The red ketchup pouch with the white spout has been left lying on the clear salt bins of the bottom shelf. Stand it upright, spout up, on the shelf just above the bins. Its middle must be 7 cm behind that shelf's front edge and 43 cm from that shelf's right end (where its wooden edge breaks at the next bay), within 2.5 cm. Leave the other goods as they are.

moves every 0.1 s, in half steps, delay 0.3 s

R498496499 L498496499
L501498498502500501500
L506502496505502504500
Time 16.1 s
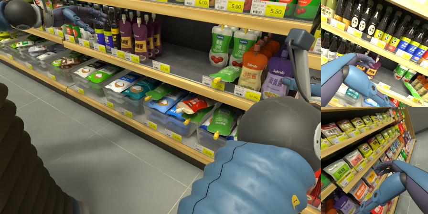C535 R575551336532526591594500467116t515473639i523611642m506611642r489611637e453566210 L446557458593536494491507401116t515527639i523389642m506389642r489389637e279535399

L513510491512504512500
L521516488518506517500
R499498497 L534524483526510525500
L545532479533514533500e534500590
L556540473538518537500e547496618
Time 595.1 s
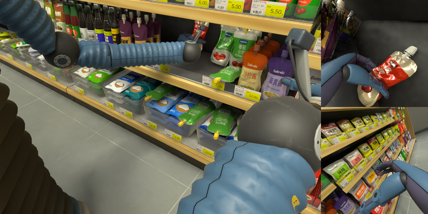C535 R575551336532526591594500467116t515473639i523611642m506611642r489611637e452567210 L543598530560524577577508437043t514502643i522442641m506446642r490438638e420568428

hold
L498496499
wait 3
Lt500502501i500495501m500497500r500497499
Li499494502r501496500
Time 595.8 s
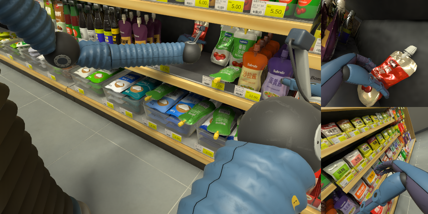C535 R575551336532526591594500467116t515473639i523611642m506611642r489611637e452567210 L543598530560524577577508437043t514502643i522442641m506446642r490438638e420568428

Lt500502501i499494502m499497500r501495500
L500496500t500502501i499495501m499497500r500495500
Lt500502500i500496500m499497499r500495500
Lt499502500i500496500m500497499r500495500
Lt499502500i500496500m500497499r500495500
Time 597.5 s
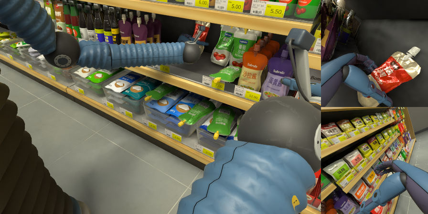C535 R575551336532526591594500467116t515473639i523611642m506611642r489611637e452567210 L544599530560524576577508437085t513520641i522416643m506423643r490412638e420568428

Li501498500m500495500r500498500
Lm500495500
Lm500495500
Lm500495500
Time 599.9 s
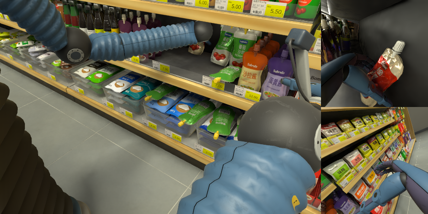C535 R575551336532526591594500467116t515473639i523611642m506611642r489611637e452567210 L546597530543560567579510440095t512521641i523411642m506411642r490407637e431563427

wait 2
L502494496t500501500
L504494495501498498500
L507494494499498497500
L507494494
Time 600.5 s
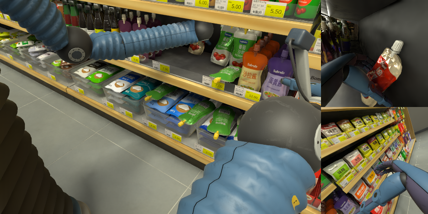C535 R575551336532526591594500467116t515473639i523611642m506611642r489611637e452567210 L546597530542561567579511440095t512521641i523411642m506411642r490407637e432563427

L507494494
L507494494499500497500t500501500
L504494495
Lt501500500
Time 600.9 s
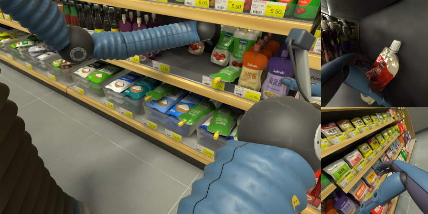C535 R575551336532526591594500467116t515473639i523611642m506611642r489611637e452567210 L548597529542561567580509440096t512522640i523411642m506411642r490407637e434563426

Lt500499501
Lt500499500
hold
Lt500498501i500506500m500505500r500506500
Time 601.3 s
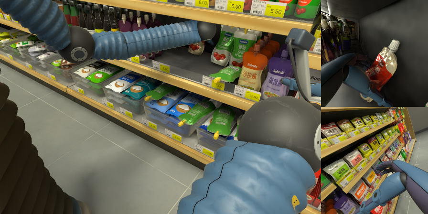C535 R575551336532526591594500467116t515473639i523611642m506611642r489611637e452567210 L548597528543561566580508440096t512522641i523411642m506411642r490407637e434563426

Lt500499501i502504501m501503501r499506500
Lr498505500
Lt500499500i502503501m501502501r499504501
Li502503501m501503501
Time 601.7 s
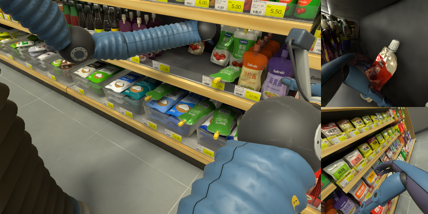C535 R575551336532526591594500467116t515473639i523611642m506611642r489611637e452567210 L548597528543561566580508440091t512521641i524415643m506414643r489412637e434563426

Li502503501m500503501r500504501
Lt500498500i501503501m500503501r500504500
Li500504500m500504500r500504500
Li499504500m500504500r500504500
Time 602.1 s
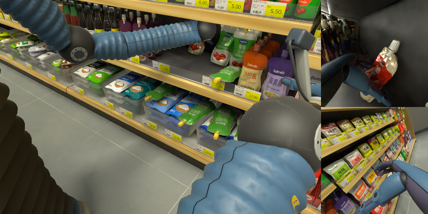C535 R575551336532526591594500467116t515473639i523611642m506611642r489611637e452567210 L548597528543561566580508440088t512520641i527418644m507416644r488416638e434563426

Lt500498500i499505500m500504500r500504500
Lm500504500r500504500
Li500504500m500504500r500504500
Lt500498500i499504500m500504500r500504500
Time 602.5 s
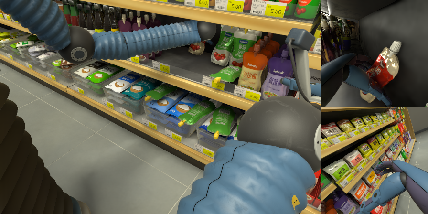C535 R575551336532526591594500467116t515473639i523611642m506611642r489611637e452567210 L548597528543561566580508440081t512518641i526423644m507421645r488420639e434563426

Li499504500m500504500r500504500
Li499504500m500504500r500504500
Lt501498500i500504500m500504500r501504500
Li500505499m500504499r501504500
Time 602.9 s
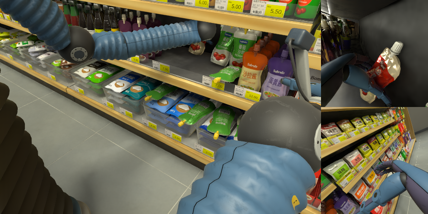C535 R575551336532526591594500467116t515473639i523611642m506611642r489611637e452567210 L548597528543561566580508440074t512516641i525429644m507426645r488423639e434563426

Lt500498499i499505499m499504499r500504500
Lt500497499i499504499m499504499r500505499
Lt500496500i499504500m500504500r500505499
Lt501494502m500504500
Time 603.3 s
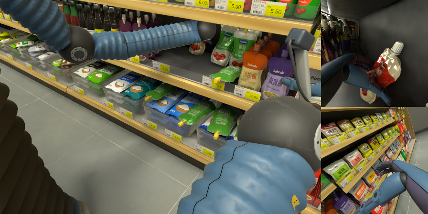C535 R575551336532526591594500467116t515473639i523611642m506611642r489611637e452567210 L548597528543561566580508440069t513515640i525434644m507430644r489426639e434563426

Lt501493502i499504500m500504500r500504500
Li499505499m500505499r500504500
Lt501494502i499505499m500505499r500504499
Lt501493502i499505499m500505499r500505499
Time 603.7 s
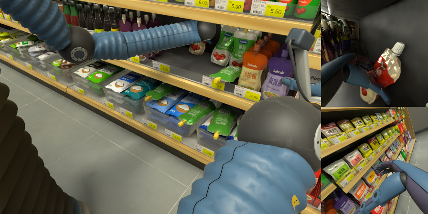C535 R575551336532526591594500467116t515473639i523611642m506611642r489611637e452567210 L548597528543561566580508440062t513511640i524436644m506433644r489429639e434563426

Li499505499m500505499
Li499505499
L500494500500500500500t501494501i499505499m500505499r501505499
Li499505498m500505498
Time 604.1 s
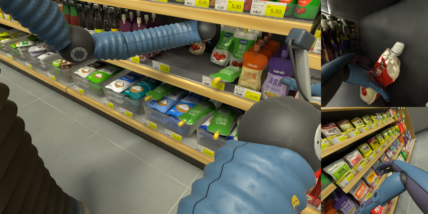C535 R575551336532526591594500467116t515473639i523611642m506611642r489611637e452567210 L548597528543561566580509440055t514507642i524439644m506436644r489431639e434563426

Lt501494501i499505498
Lt501493501m500505498r500505499
hold
Lt501493501
Lt501493501r500505499
hold
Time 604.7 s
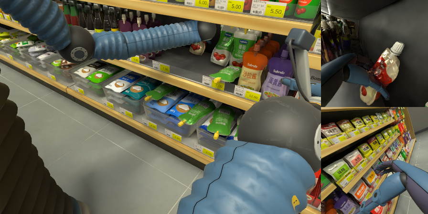C535 R575551336532526591594500467116t515473639i523611642m506611642r489611637e452567210 L548597528543561566580509440050t514504642i523441643m506439643r489433639e434563426

Lt500493501
Lt500493501r500505499
hold
Lt501493501
Lr501505498
Lt501493501
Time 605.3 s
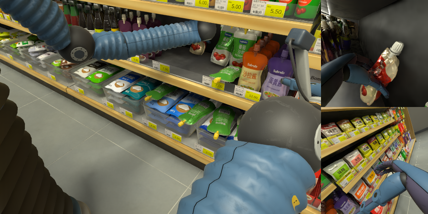C535 R575551336532526591594500467116t515473639i523611642m506611642r489611637e452567210 L548597528543561566580509440047t515501642i523441643m506439643r489434639e434563426

hold
Lt500493501
Lm500504499r500505499
hold
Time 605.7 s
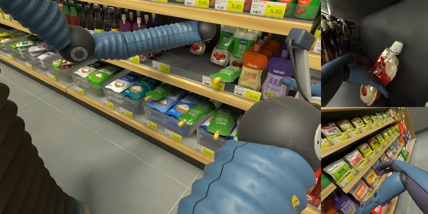C535 R575551336532526591594500467116t515473639i523611642m506611642r489611637e452567210 L548597528543561566580509440045t515500643i523441643m506439643r489434639e434563426

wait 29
L497494497502500496500
L495494496505500494500
L494494495506500492500
L494494493507500490500t500493501
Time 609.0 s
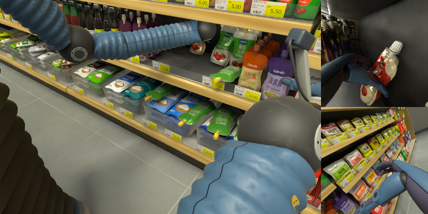C535 R575551336532526591594500467116t515473639i523611642m506611642r489611637e452567210 L548596528543561566580509440045t515500643i523441643m506439643r489434639e434563426

L493494492507500490500
L493494492507502490500t500493501
L492494494507502490500
L492494494507500490500
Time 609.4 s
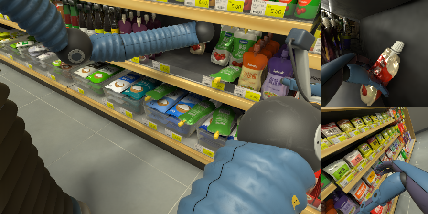C535 R575551336532526591594500467116t515473639i523611642m506611642r489611637e452567210 L548596527547555569580507441045t515500643i523440643m506439643r489434639e431565425

L492494494509500491500e488506503
L492494494509500491500t500493501e487504505
L494494495507500490500
L494492493507500490500
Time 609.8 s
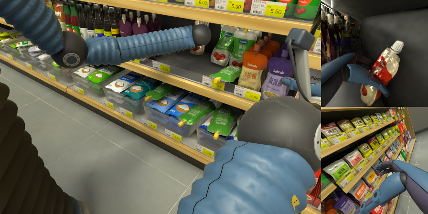C535 R575551336532526591594500467116t515473639i523611642m506611642r489611637e452567210 L546596526551547572580504440045t516499643i523440643m506439643r489434639e427567425

L492494494507502490500
L492494494507502490500t500493501
L494492495506500492500
L495492496505500494500
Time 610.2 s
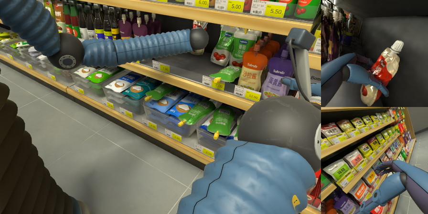C535 R575551336532526591594500467116t515473639i523611642m506611642r489611637e452567210 L545595526554541574580502440045t516499643i523440643m506439643r489434639e423568424

L497494497504500495500
hold
L498494499t500493501
hold
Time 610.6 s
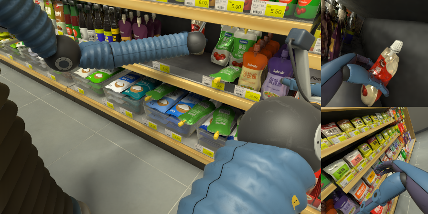C535 R575551336532526591594500467116t515473639i523611642m506611642r489611637e452567210 L544595525556535575580500440044t516499643i523440643m506439643r489434639e422569424

hold
hold
hold
hold
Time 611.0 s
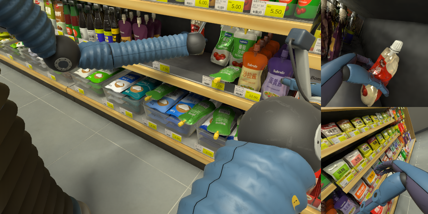C535 R575551336532526591594500467116t515473639i523611642m506611642r489611637e452567210 L544595525557534575580500440044t516499643i523440643m506439643r489434639e422569424

hold
hold
hold
hold
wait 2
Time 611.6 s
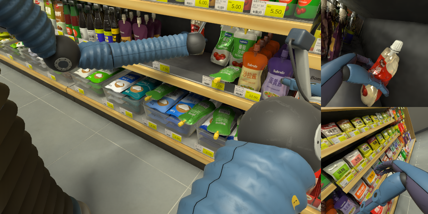C535 R575551336532526591594500467116t515473639i523611642m506611642r489611637e452567210 L544595525557534575580500440044t516499643i523440643m506439643r489435639e422569424

hold
hold
hold
hold
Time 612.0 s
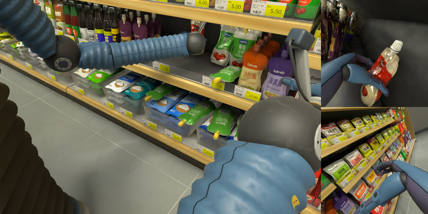C535 R575551336532526591594500467116t515473639i523611642m506611642r489611637e452567210 L544595525557534575580500440044t516499643i523440643m506439643r489435639e422569424

hold
hold
hold
hold
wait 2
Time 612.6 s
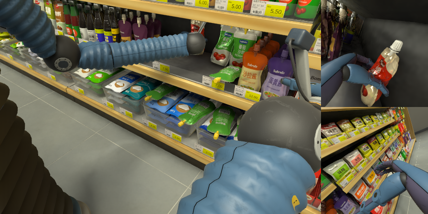C535 R575551336532526591594500467116t515473639i523611642m506611642r489611637e452567210 L544595525557534575580500440044t516499643i523440643m506439643r489435639e422569424

hold
hold
hold
hold
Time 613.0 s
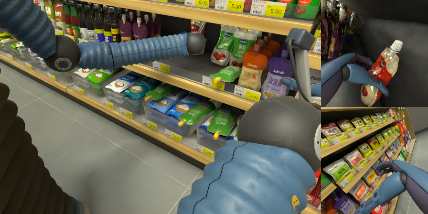C535 R575551336532526591594500467116t515473639i523611642m506611642r489611637e452567210 L544595525557534575580500440044t516499643i523440643m506439643r489435639e422569424

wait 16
L496492500502500501500
L489490504504500502500
L483490508504500502500
L480490511504500502500
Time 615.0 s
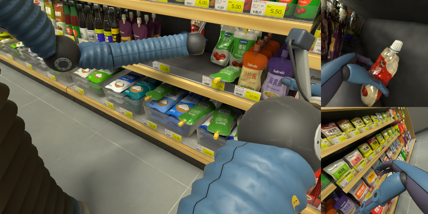C535 R575551336532526591594500467116t515473639i523611642m506611642r489611637e452567210 L544595525556534575580500440044t516499643i523440643m506439643r489435639e421569424

L480492511506500501500
L480494511506500501500
L483498508
L487498505502500501500
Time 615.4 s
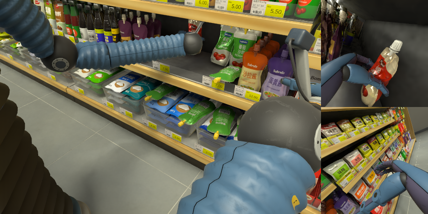C535 R575551336532526591594500467116t515473639i523611642m506611642r489611637e452567210 L540594527556532576580503440044t516499643i523440643m506439643r489435639e418570426

L493500501
L498502499
hold
hold
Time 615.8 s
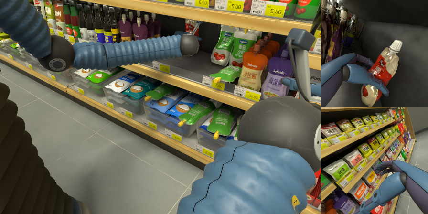C535 R575551336532526591594500467116t515473639i523611642m506611642r489611637e452567210 L538595529556531577580505440044t516499643i523440643m506439643r489435639e416570426

L498496499
hold
hold
hold
hold
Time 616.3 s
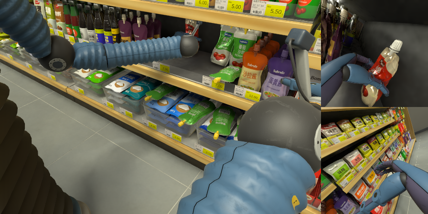C535 R575551336532526591594500467116t515473639i523611642m506611642r489611637e452567210 L538595529556531577580505440044t517499643i523440643m506439643r489435639e416570426

hold
Lt499493501
hold
hold
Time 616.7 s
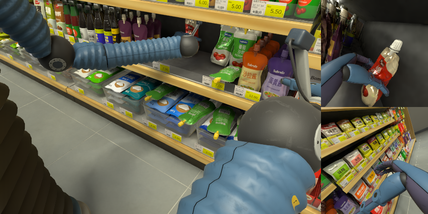C535 R575551336532526591594500467116t515473639i523611642m506611642r489611637e452567210 L538595529556531577580505440044t517499643i523440643m506439643r489435639e416570426

hold
hold
hold
hold
Lt498501500i499497500m500497500r500498499
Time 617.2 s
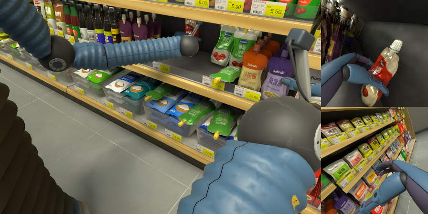C535 R575551336532526591594500467116t515473639i523611642m506611642r489611637e452567210 L538595529556531577580505440044t517498643i523440643m506439643r489435639e416570426

Lt498502501r501498499
Li499497500m499497500r501498499
Lt498502500i500497499m500497499r501498499
Lt498503500r500498499
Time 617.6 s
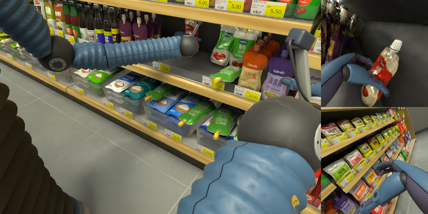C535 R575551336532526591594500467116t515473639i523611642m506611642r489611637e452567210 L538595529556531577580505440052t516503643i523436644m506435644r489431639e416570426

Lt498503500i500498499m500497499r500498499
Lt498503500i500498499m500497499r500497499
Li500498499m500498499r500497500
Li500498499m500500499r500496500
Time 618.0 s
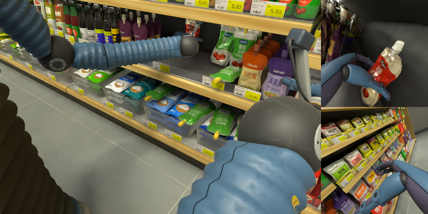C535 R575551336532526591594500467116t515473639i523611642m506611642r489611637e452567210 L538595529556531577580505440063t515509642i523432643m506430644r490427638e416570426

hold
hold
hold
hold
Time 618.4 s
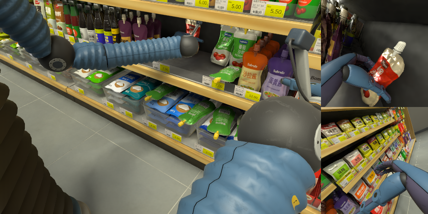C535 R575551336532526591594500467116t515473639i523611642m506611642r489611637e452567210 L538595529556531577580505440067t514511642i523430642m506428643r490423638e416570426

hold
hold
hold
hold
hold
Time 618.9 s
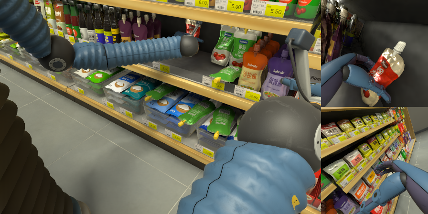C535 R575551336532526591594500467116t515473639i523611642m506611642r489611637e452567210 L538595529556531577580505440067t514511642i523430642m506428643r490422638e416570426

hold
hold
hold
hold
hold
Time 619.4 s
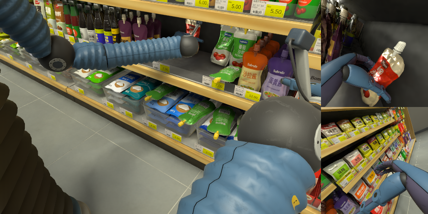C535 R575551336532526591594500467116t515473639i523611642m506611642r489611637e452567210 L538595529556531577580505440067t514511642i523430642m506428643r490422638e416570426

hold
hold
hold
hold
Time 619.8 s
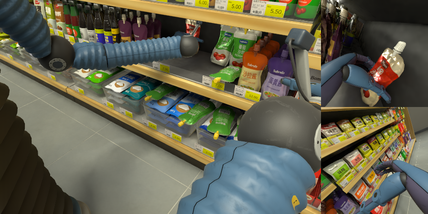C535 R575551336532526591594500467116t515473639i523611642m506611642r489611637e452567210 L538595529556531577580505440067t514511642i523430642m506428643r490422638e416570426

Lt499502501i499495501m500497500r500494501
hold
Li500495500m500497499
Li500496500m500497500r500496500
Lt500501500i500496500m500496500
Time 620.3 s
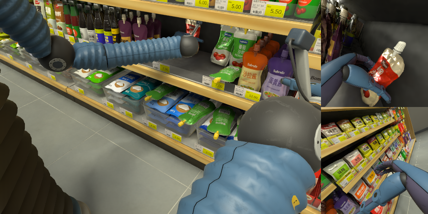C535 R575551336532526591594500467116t515473639i523611642m506611642r489611637e452567210 L538595529556531577580505440070t513512643i522427643m506427643r490419638e416570426

Li500496500m500496500r500496499
Lt500501500i500496500m500496500r500497499
Lt500504499i501496500m500496500r500496499
Lt499505499i501496500m500496500r500496500
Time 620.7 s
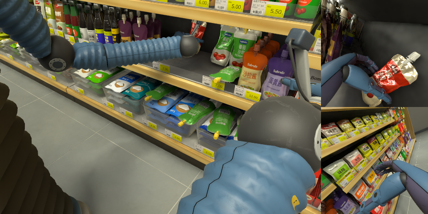C535 R575551336532526591594500467116t515473639i523611642m506611642r489611637e452567210 L538595529556531577580505440077t513513643i522421643m506422642r490414639e416570426

Lt499506498i501496500m500496500
Lt499506498m500496500r500499500
hold
hold
